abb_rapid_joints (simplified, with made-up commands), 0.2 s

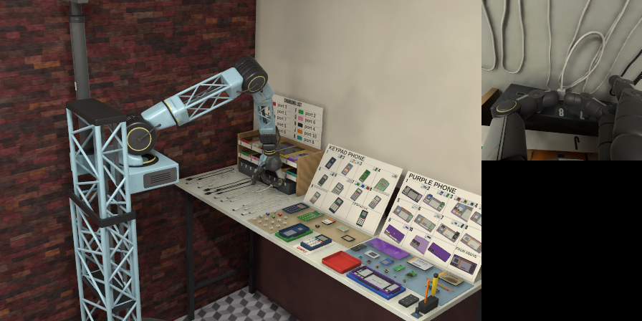R joints 17 63 33 93 -56 28 -57, 816 100 31, 19 9 -98, -26 97 4, 7, tips 0 -17 158, 30 94 176, 0 14 161, -30 94 176. Torso joints 654. Camera -784 -1840 1063, 55 76 -34, 81 -58 1
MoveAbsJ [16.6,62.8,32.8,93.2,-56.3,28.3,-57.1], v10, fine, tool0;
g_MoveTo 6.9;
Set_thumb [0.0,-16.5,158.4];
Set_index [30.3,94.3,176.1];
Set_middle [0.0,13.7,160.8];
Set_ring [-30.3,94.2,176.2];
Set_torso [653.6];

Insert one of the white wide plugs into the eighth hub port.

MoveAbsJ [16.3,62.9,32.8,92.9,-56.1,28.5,-56.8], v10, fine, tool0;
g_MoveTo 0.0;
Set_thumb [0.0,-14.5,157.4];
Set_index [30.3,94.7,176.0];
Set_middle [0.0,9.7,158.8];
